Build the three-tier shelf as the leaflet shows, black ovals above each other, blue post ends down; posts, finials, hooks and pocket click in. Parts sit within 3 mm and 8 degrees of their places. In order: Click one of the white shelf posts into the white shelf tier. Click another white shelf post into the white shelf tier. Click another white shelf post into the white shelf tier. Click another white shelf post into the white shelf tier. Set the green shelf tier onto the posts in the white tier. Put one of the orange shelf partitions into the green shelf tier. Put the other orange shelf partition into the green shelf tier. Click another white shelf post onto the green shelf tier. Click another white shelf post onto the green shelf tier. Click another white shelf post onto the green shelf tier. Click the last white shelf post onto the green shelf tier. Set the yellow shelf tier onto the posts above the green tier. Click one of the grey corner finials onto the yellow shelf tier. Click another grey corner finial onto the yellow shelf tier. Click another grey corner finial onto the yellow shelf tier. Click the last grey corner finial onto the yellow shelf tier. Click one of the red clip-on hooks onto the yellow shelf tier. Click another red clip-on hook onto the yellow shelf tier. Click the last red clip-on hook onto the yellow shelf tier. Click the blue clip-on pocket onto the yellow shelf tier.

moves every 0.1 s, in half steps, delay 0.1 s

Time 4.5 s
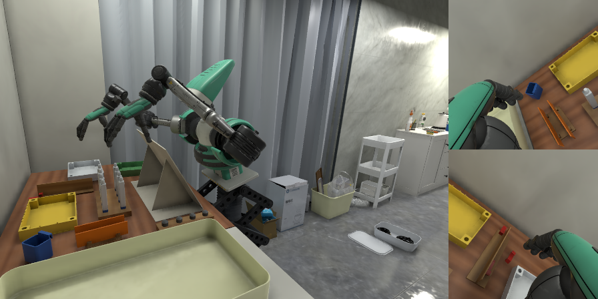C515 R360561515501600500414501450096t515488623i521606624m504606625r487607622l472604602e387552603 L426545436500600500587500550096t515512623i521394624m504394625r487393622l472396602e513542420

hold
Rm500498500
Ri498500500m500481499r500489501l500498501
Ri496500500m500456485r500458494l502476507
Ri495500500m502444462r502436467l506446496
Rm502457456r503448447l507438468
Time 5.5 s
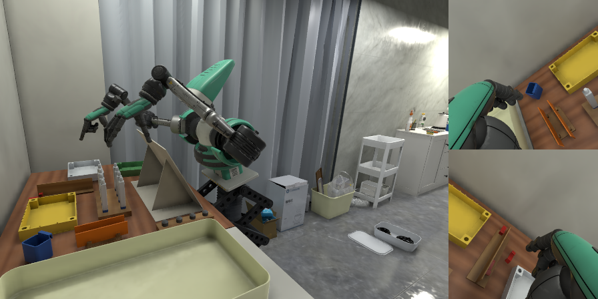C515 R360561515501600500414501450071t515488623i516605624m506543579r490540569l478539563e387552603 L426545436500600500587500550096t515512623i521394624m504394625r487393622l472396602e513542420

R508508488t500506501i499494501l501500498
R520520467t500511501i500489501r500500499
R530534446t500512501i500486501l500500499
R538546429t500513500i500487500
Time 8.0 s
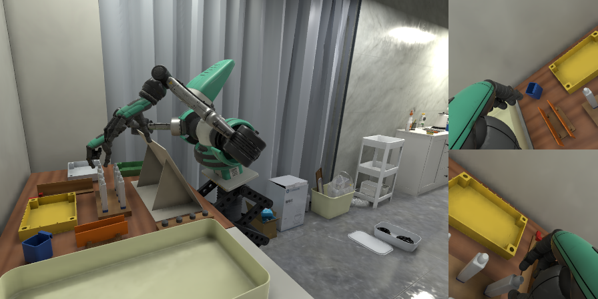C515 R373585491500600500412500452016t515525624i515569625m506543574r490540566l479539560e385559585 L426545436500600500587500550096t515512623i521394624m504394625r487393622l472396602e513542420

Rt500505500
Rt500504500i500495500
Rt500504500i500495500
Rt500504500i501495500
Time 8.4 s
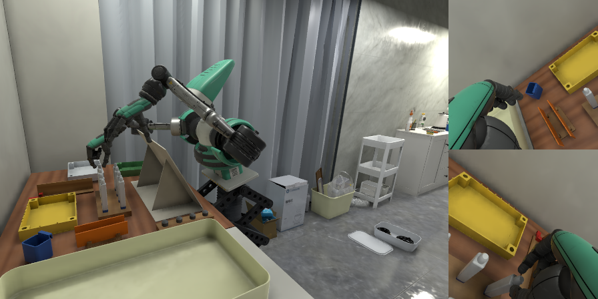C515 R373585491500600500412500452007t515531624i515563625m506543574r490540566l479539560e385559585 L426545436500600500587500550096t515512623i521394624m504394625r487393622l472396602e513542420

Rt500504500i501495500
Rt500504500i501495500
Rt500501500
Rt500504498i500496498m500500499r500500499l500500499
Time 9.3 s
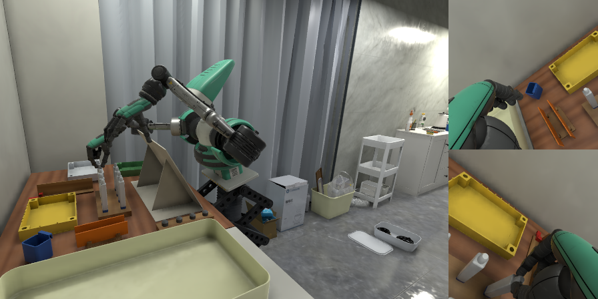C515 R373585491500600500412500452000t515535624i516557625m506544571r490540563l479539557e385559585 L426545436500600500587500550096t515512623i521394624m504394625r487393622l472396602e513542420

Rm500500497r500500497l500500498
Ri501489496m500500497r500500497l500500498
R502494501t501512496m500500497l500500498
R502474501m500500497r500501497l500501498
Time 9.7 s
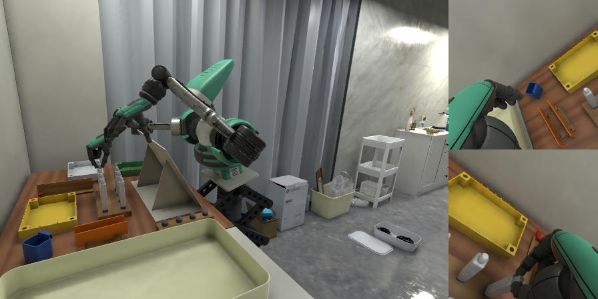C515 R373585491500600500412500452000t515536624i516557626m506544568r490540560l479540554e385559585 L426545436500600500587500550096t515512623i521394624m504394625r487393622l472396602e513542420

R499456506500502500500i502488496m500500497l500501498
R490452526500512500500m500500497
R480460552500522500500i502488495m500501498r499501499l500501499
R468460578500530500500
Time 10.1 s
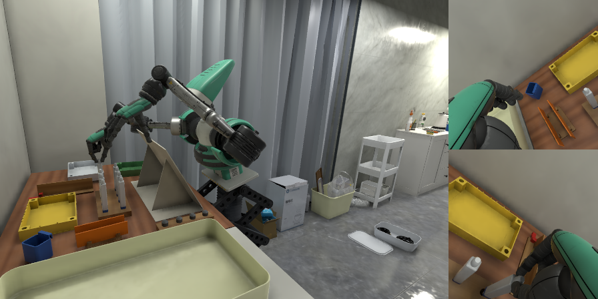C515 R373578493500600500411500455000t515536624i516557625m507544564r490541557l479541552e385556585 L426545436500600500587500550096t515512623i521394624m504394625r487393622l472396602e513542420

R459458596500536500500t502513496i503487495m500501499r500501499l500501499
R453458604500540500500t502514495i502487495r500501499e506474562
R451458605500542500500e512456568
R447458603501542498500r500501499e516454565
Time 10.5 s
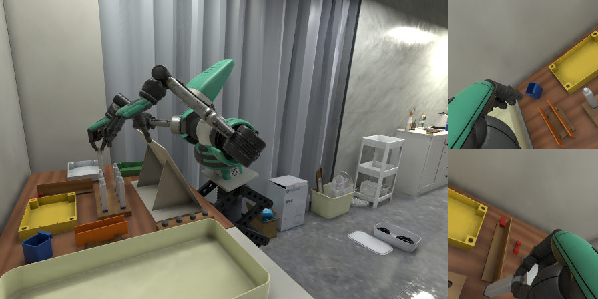C515 R365570510500600500403500477000t515536624i517557625m507545563r490542556l478542551e385552596 L426545436500600500587500550096t515512623i521394624m504394625r487393622l472396602e513542420

R446456601501540498500e519452558
R444460600503540499500e520460551
R440458598502540501500e520462542
R437454592500542500500e517468535
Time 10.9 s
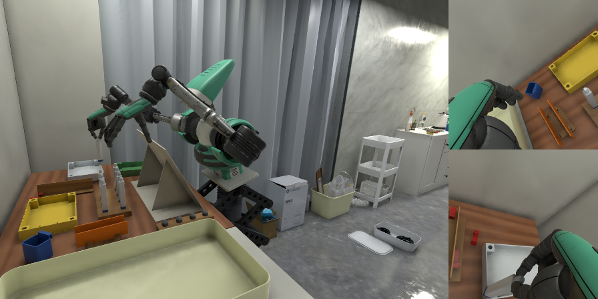C515 R354562530501600500400501506000t515536624i516557625m507545563r490543556l478542551e389543609 L426545436500600500587500550096t515512623i521394624m504394625r487393622l472396602e513542420

R436456585500540500500e517468521
R442462568502534501500e510474507
R453470548502526501500e508476502
R474486523502514501500
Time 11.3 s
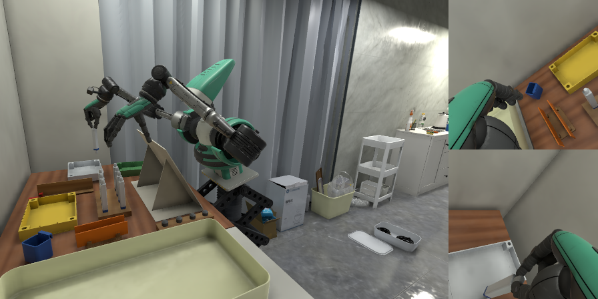C515 R341553547501600500405501532000t515536624i516557625m507545563r490543556l478542551e392537614 L426545436500600500587500550096t515512623i521394624m504394625r487393622l472396602e514541420

hold
R500500500
hold
hold
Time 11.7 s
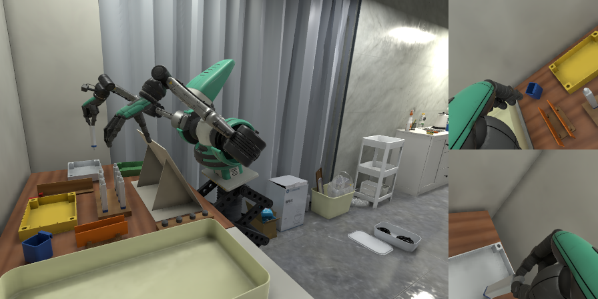C515 R337551550500600500408500538000t515536624i516557625m507545563r490543556l478542551e392535613 L426545436500600500587500550096t515512623i521394624m504394625r487393622l472396602e513542420

B498499506
B495497520
B490494538
B486491553
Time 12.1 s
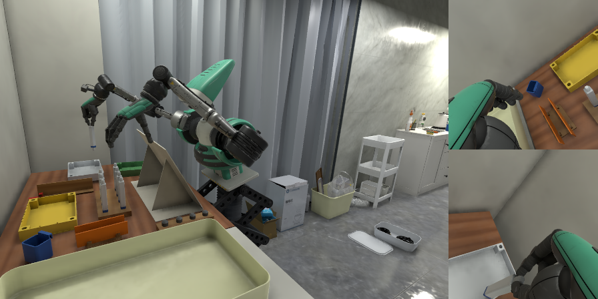C515 R337552547500600500407500536000t515536624i516557625m507545563r490543556l478542551e392535612 L429545435501600500586500552096t515512623i521394624m504394625r487393622l472396602e517542421

B484489562
B484489564
B485491557
B489493543
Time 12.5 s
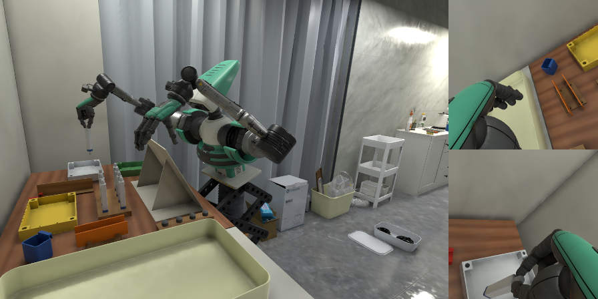C515 R344551527500600500402500520000t515536624i516557625m507545563r490543556l478542551e386535599 L452545431500600500576500565096t515512623i521394624m504394625r487393622l472396602e541542431

B494496523
hold
hold
hold
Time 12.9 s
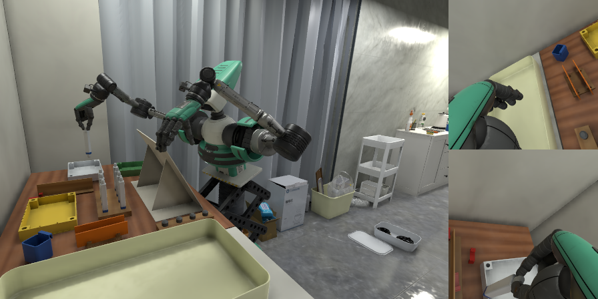C515 R348551518500600501401500513000t515536624i516557625m507545563r490543556l478542551e385535593 L463545431500600500571500571096t515512623i521394624m504394625r487393622l472396602e552542438

hold
hold
hold
hold
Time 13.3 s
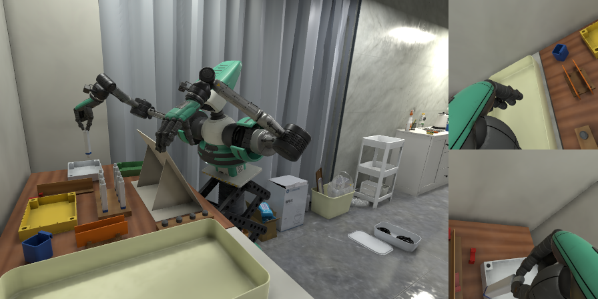C515 R348551517500600501401500513000t515536624i516557625m507545563r490543556l478542551e385535593 L463545431500600500571500571096t515512623i521394624m504394625r487393622l472396602e552542438

hold
hold
R492494522500508500500e502496510
R480490546500518500500e508486525
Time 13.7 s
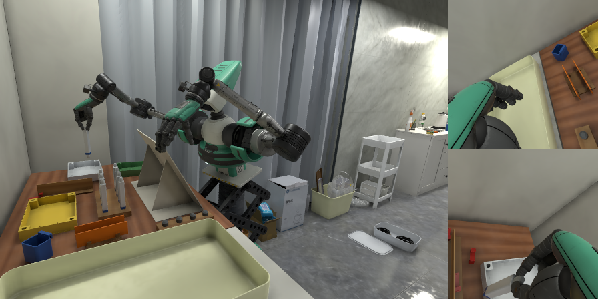C515 R348552518500600501401500513000t515536624i516557625m507545563r490543556l478542551e385535593 L463545430500600500571500571096t515512623i521394624m504394625r487393622l472396602e552542438

R470492572500528500500e509492539
R466498589500534500500e511494549
R458508596500538500500e508506546
R449514591500538500500e506512539
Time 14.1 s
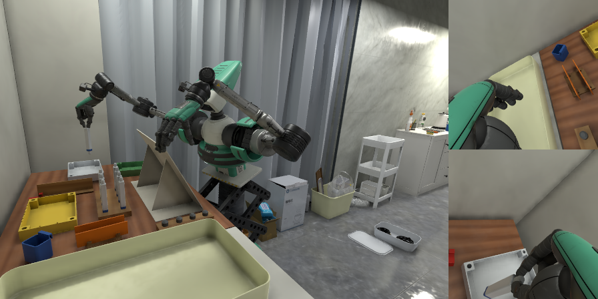C515 R342551530500600501404500529000t515536624i516557625m507545563r490543556l478542551e386534600 L463545430500600500571500571096t515512623i521394624m504394625r487393622l472396602e552542438

R437526583500538500500e502516525
R428532575500538500500
R423536569500536500500
R421538562502536501500
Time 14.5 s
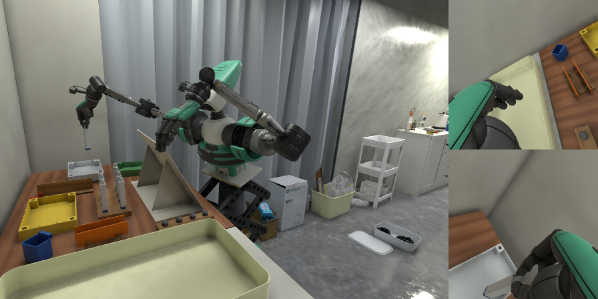C515 R330555547501600500416501554000t515536624i516557625m507545563r490543556l478542551e387536606 L463545431500600500571500571096t515512623i521394624m504394625r487393622l472396602e552542438

R417538555502536501500
R413540550502534501500
R410542544500534503500
R412540538500532503500
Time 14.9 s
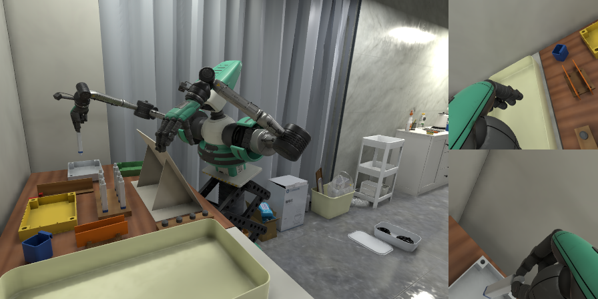C515 R315562557501600500429501571000t515536624i516557625m507545563r490543556l478542551e385538601 L463545431500600500571500571096t515512623i521394624m504394625r487393622l472396602e552542438

R427534530500526503500
R446526520500520503500
R471516509
hold
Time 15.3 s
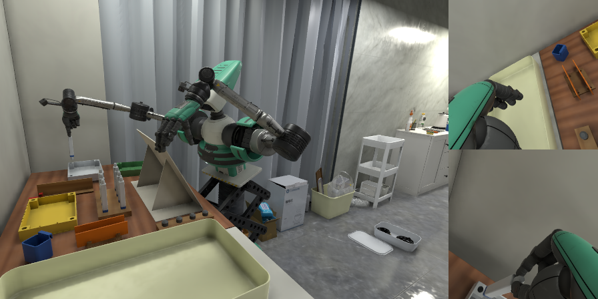C515 R298571565501600499447501585000t515536624i516557625m507545563r490543556l478542551e383539588 L463545430500600500571500571096t515512623i521394624m504394625r487393622l472396602e552542438

R500498497502500501500
hold
hold
hold
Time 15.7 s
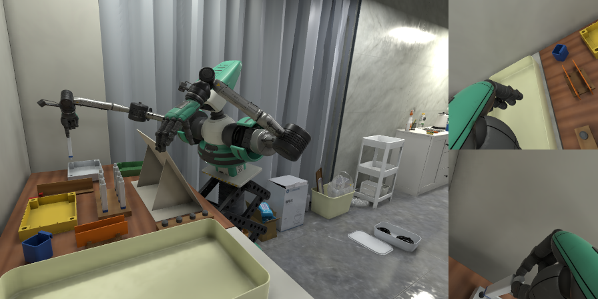C515 R297571565500600500448500586000t515536624i516557625m507545563r490543556l478542551e383539585 L463545431500600500571500571096t515512623i521394624m504394625r487393622l472396602e552541438

hold
R500506497502504501500
R500514494503508503500
R500520494
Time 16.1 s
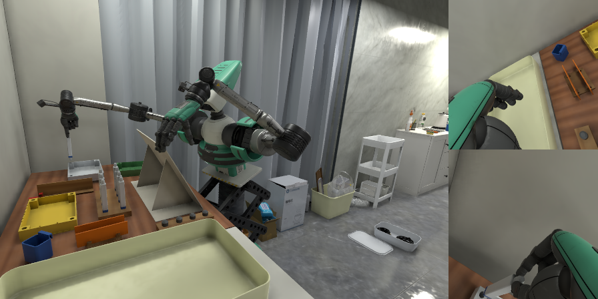C515 R297572565500600500449500586000t515536624i516557625m507545563r490543556l478542551e383540585 L463545431500600500571500571096t515512623i521394624m504394625r487393622l472396602e552541438

R500520497
R500518500
R502516501
R502510501
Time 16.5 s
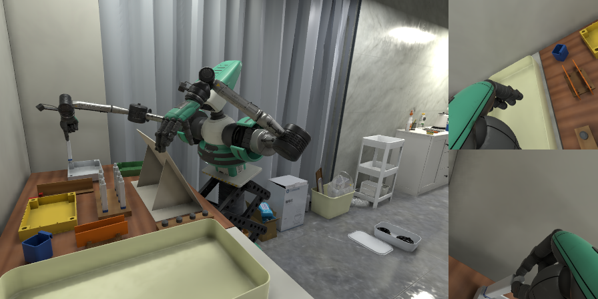C515 R297575564499600502451498587000t515536624i516557625m507545563r490543556l478542551e383541584 L463545430500600500571500571096t515512623i521394624m504394625r487393622l472396602e552542438

R500504500
hold
hold
hold
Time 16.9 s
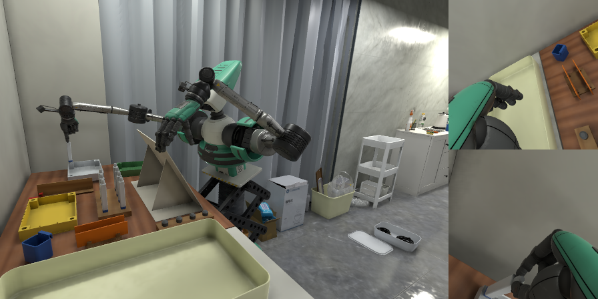C515 R296577565499600502451498587000t515536624i516557625m507545563r490543556l478542551e383542585 L463545430500600500571500571096t515512623i521394624m504394625r487393622l472396602e552542438

R500510500
R500520500
R500526500
R502530501
R499530502
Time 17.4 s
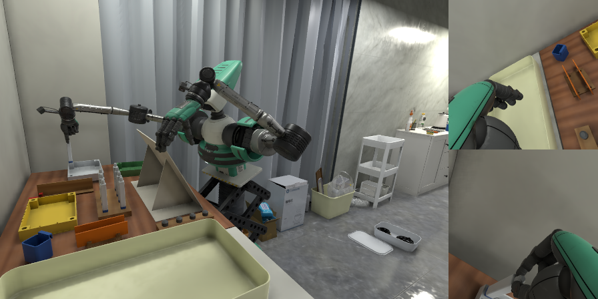C515 R297579564499600502451498587000t515536624i516557625m507545563r490543556l478542551e383543585 L463545430500600500571500571096t515512623i521394624m504394625r487393622l472396602e552541438

hold
hold
R496516502
R497504503
R497496503
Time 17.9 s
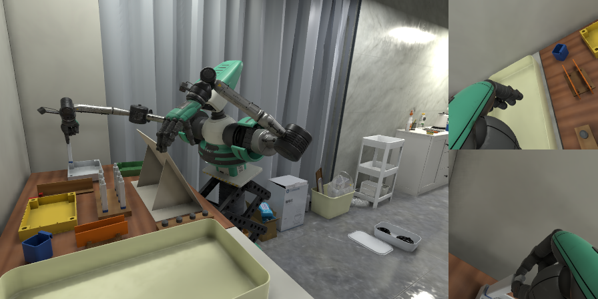C515 R297579564498600502451498587000t515536624i516557625m507545563r490543556l478542551e383543585 L464545430500600500571500571096t515512623i521394624m504394625r487393622l472396602e552542438

R499490502
R502490501
hold
R502494501
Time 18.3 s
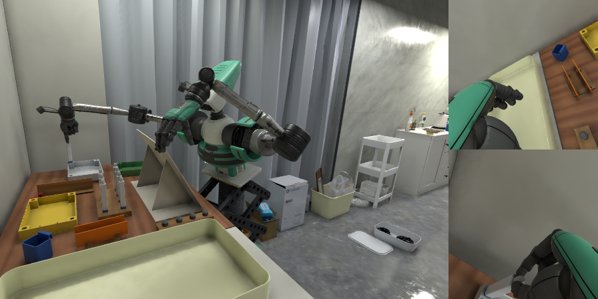C515 R297578564499600502451498587000t515536624i516557625m507545563r490543556l478542551e383542585 L463545430500600500571500571096t515512623i521394624m504394625r487393622l472396602e552542438

hold
hold
hold
R500504500t503524490i505477489m500500501r500500501l501500501
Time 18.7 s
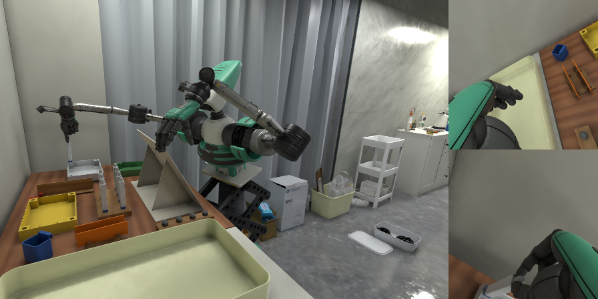C515 R297578564499600502451498587000t515536624i516557625m507545563r490543556l478542551e383542585 L463545430500600500571500571096t515512623i521394624m504394625r487393622l472396602e552541438

R500510500t502523491i504478490l500500501
Rt501508498i502492498
Rt500499500i500501500m500500499r500500499l500500499
Rt500498500i499502500m500500499l500500499
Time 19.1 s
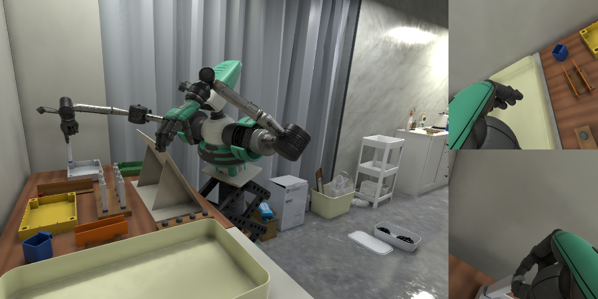C515 R296579565499600502451498587000t515537624i517557625m507545563r490543557l478542552e383543585 L463545431500600500571500571096t515512623i521394624m504394625r487393622l472396602e552541438

Rt500497500
Rt500497500i499502500
Rt500494500i499505500m500500502r500500501l500500501
Rt500491500i499510500r500499504
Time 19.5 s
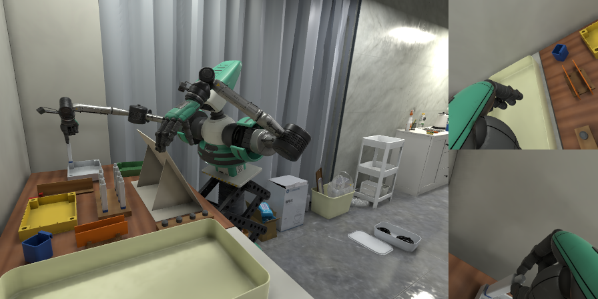C515 R296579564499600502451498587004t515534624i516560625m507545563r490542556l478542551e383543585 L463545430500600500571500571096t515512623i521394624m504394625r487393622l472396602e552542438

Rm500499507l501498505
Ri500505500m500497506r500498507l501498506
Rm500499507r500500504
Rm499501504r500500504l500500503
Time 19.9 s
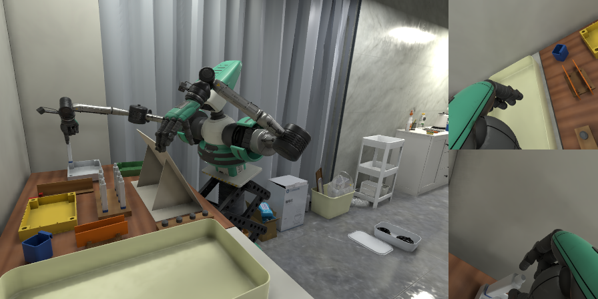C515 R297579564499600502451498587016t515525624i515569625m507544568r490541560l478540555e383543585 L463545430500600500571500571096t515512623i521394624m504394625r487393622l472396602e552542438

Rm499501504r500500502l500500502
Rr500499503
hold
hold
R500472500500492500500l501499501
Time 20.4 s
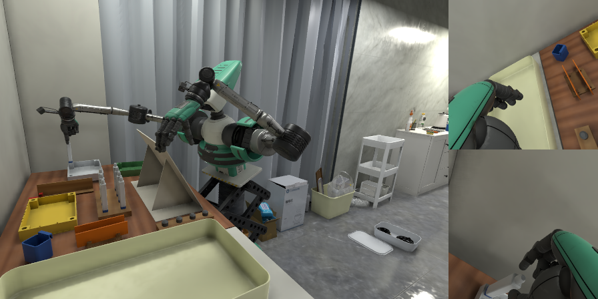C515 R297579564499600502451498587017t515525624i515570625m506544574r490540566l478540559e383543585 L463545430500600500571500571096t515512623i521394624m504394625r487393622l472396602e552542438

R501442498500484500500
R503414490500476500500
R507408482500474500500
R516432466500474500500
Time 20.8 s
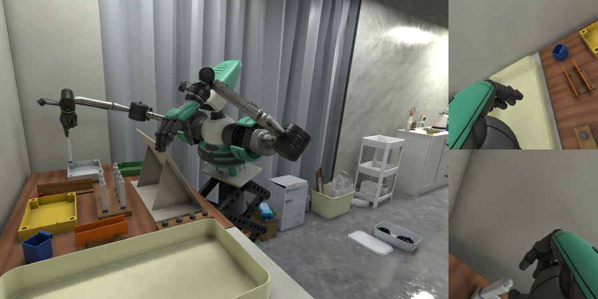C515 R297567563499600501441498581017t515525624i515570625m506544574r490540566l479539560e383539586 L463545431500600500571500571096t515512623i521394624m504394625r487393622l472396602e552542438

R527470452500476500500
R546512439500472500500
R566536435498470499500
R584544438498466499500e504518566
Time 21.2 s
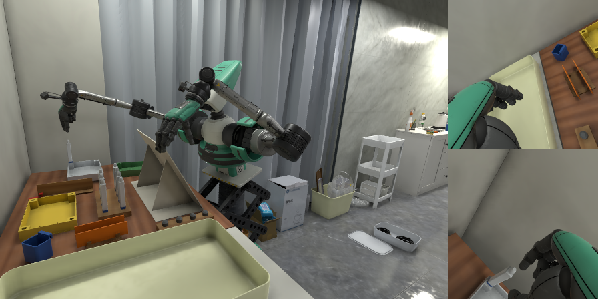C515 R304563553498600501427498568017t515525624i515570625m506544574r491540566l479539560e384536590 L463545430500600500571500571096t515512623i521394624m504394625r487393622l472396602e552542438

R593542440498466499500
R599538442500466497500
R600536444500466497500
R598536447500464497500
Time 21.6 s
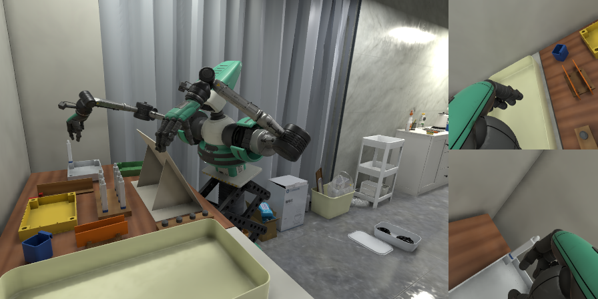C515 R323571541498600501413498549017t515525624i515570625m506544574r491540566l479539560e385540602 L463545430500600500571500571096t515512623i521394624m504394625r487393622l472396602e552542438

R592538450500466497500
R572534459498474496500
R547528469498482499500
R523516485498490499500
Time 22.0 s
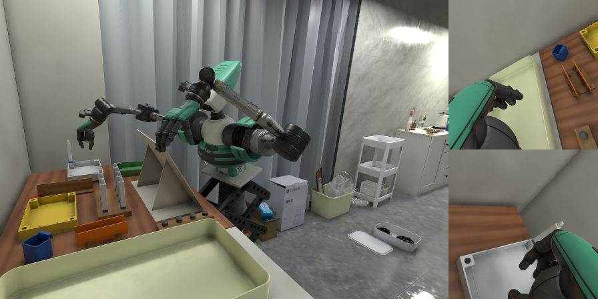C515 R339578532499600501405499530017t515525624i515570625m506544574r490540566l479539560e386543606 L463545431500600500571500571096t515512623i521394624m504394625r487393622l472396602e552542438

R510508495
hold
hold
hold
R500494500 L502494501
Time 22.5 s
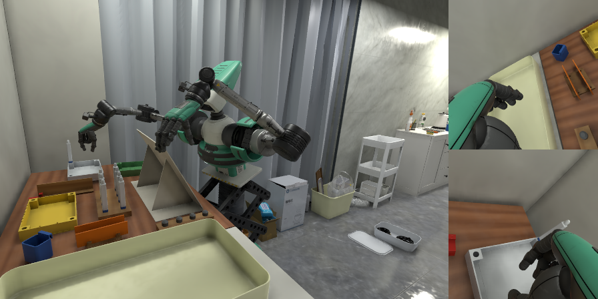C515 R342579531499600500404499527017t515525624i515570625m506544574r491540566l479539560e386544607 L463545431500600500571500571096t515512623i521394624m504394625r487393622l472396602e551542438

R502480501e500488500 L503482503e494496498
R502464501e501482498 L503466503499500502500e487490497
R503458503499500502500e506472500 L502458504e490480502
R503470503e504476501 L503470503e495480503
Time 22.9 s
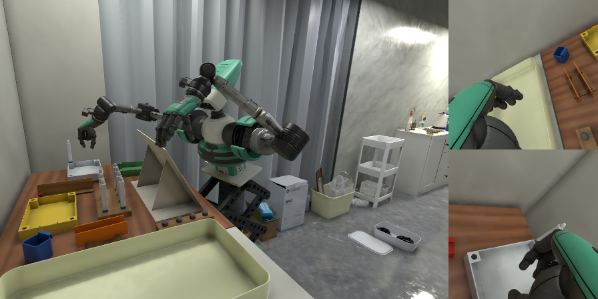C515 R342574531499600500404499527017t515525624i515570625m506544574r491540566l479539560e386542607 L463540431500600499571501571096t515512623i521394624m504394625r487393622l472396602e550541438

R500480500e504482501 L502480501e499484504
R500494500
hold
hold
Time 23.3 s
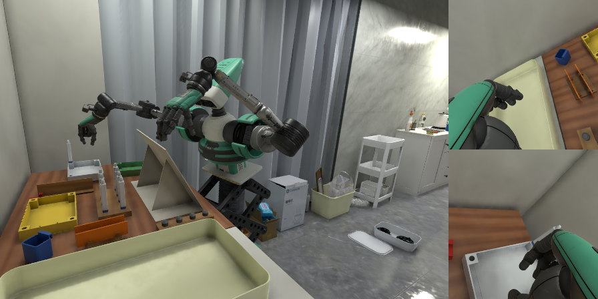C515 R342571531499600500404499527017t515525624i515570625m506544574r490540566l479539560e387538607 L464537431500600499571501571096t515512623i521394624m504394625r487393622l472396602e550538438

hold
hold
hold
hold
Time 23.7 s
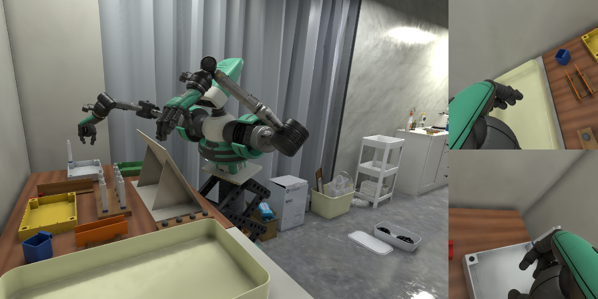C515 R342571531499600500404499527017t515525624i515570625m506544574r491540566l479539560e387538607 L464537431500600499571501571096t515512623i521394624m504394625r487393622l472396602e550538438

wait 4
R500500500 L500500500
hold
hold
hold
R502496501 L502496501
R502486501e500498500 L503486503e493498496
R502468501499500502500e500490500 L503470503499500502500e488492498
R503452503e500484497 L503454503e480488499
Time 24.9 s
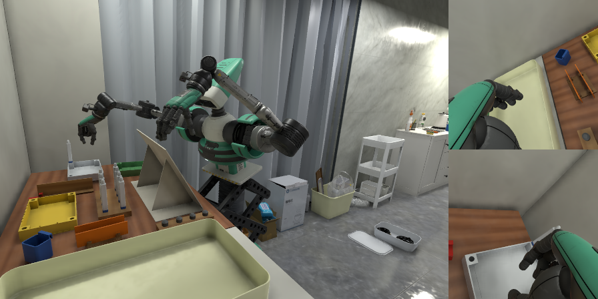C515 R342570531499600500404499527017t515525624i515570625m506544574r490540566l479539560e387538607 L464536431500600499571501571096t515512623i521394624m504394625r487393622l472396602e549538438

R503462503e503484497 L503460503e483488501
R502470501e503480497 L502468504e489482504
R500464500e507466498 L500464500e495472506
R500456500e508458499 L500458500e498464509
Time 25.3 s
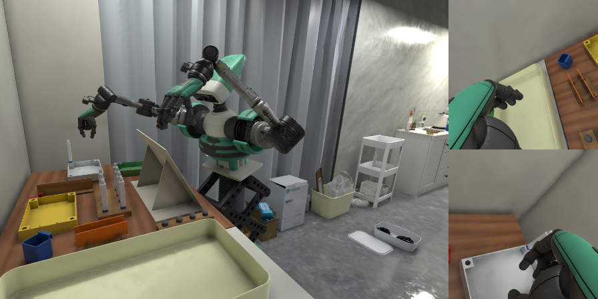C515 R342562532498600499404498527017t515525624i515570625m506544574r490540566l479539560e387535606 L464528432499600499571502571096t515512623i521394624m504394625r487393622l472396602e546535438

R502456501e508456499 L502456501e495464509
R500454500e507456498 L500454503e495462509
R500458500e507460498 L500458500e494466508
R500462500e507466498 L498464499e494470508
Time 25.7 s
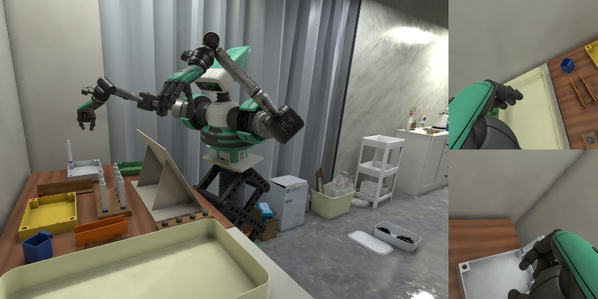C515 R342553532498600499404498527017t515525624i515570625m506544574r491540566l479539560e389526606 L464518432499600499571502571096t515512623i521394624m504394625r487393622l472396602e545527440

R500462497e507462498 L497460497e494468508
R498460499e507460498 L498460499e494466508
R499466502e505466497 L500466500e494474508
R500468500e505468497 L498468499e494474508
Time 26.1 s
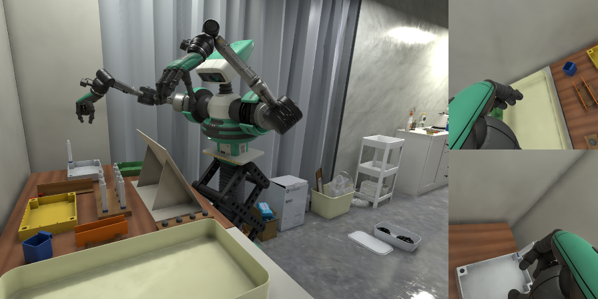C515 R342545531498600499404498527017t515525624i515570625m506544574r490540566l479539560e390518605 L464511431499600499571501571096t515512623i521394624m504394625r487393622l472396602e543520441

R498472499501500498500e507466498 L497470497e494476508
Re505478497 L497484497501500498500e490488505
Le490502502
hold
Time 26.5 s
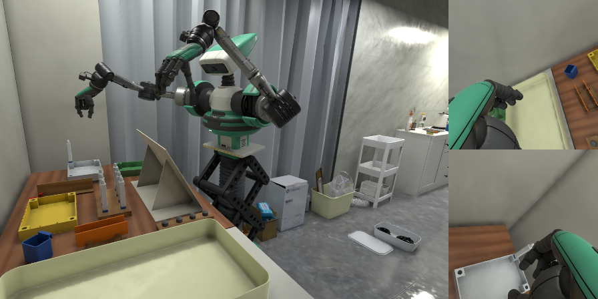C515 R342539531499600500404499527017t515525624i515570625m506544574r491540566l479539560e391512604 L464505431499600499571501571096t515512623i521394624m504394625r487393622l472396602e542516443

hold
L500496500
hold
R504498498
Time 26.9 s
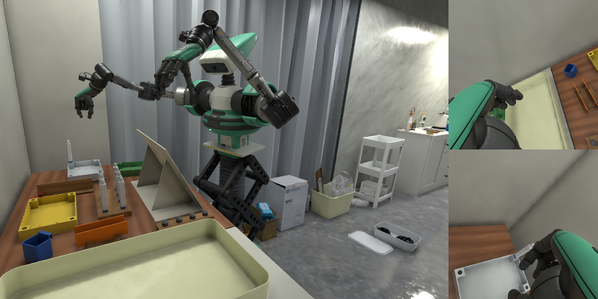C515 R342540531499600500404499527017t515525624i515570625m506544574r491540566l479539560e391512604 L463506431500600499571500571096t515512623i521394624m504394625r487393622l472396602e541517443

R517510486500492500500
R536526470500482500500
R553544456500472500500
R562554448500468500500
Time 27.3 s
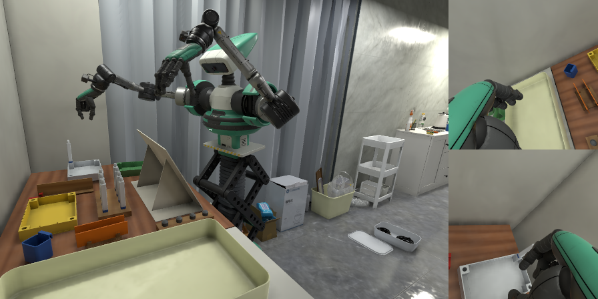C515 R345542529499600500402499522017t515525624i515570625m506544574r491540566l479539560e391513604 L463505431500600499571501571096t515512623i521394624m504394625r487393622l472396602e541517443

R568562445500466500500
R568562445500464500500
R569564446500464497500
R569564446500464497500
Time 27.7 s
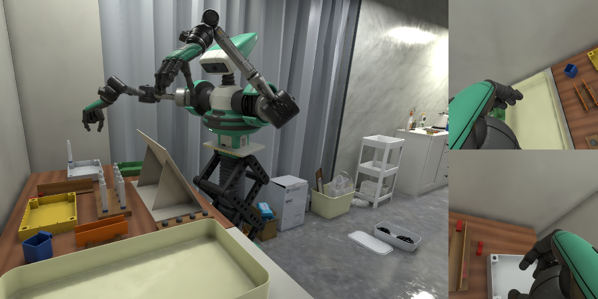C515 R358554518498600500400498498017t515525624i515570625m506544574r490540566l479539560e391517604 L464505431500600499571501571096t515512623i521394624m504394625r487393622l472396602e541517443

R569564446500464500500
R571562447500464500500
R572562449500464500500
R571558450498464499500
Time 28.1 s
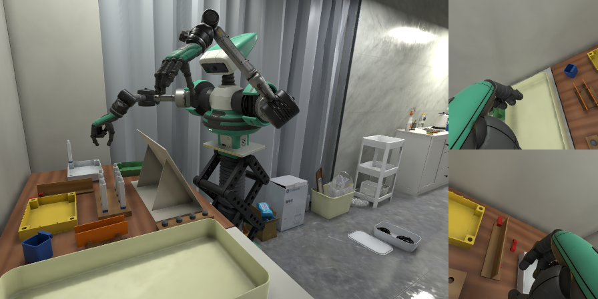C515 R371566509499600500403499476017t515525624i515570625m506544574r491540566l479539560e390522600 L463505431500600499571501571096t515512623i521394624m504394625r487393622l472396602e541517443

R562550455498468499500
R547538466500476500500
R528522482500486500500
hold
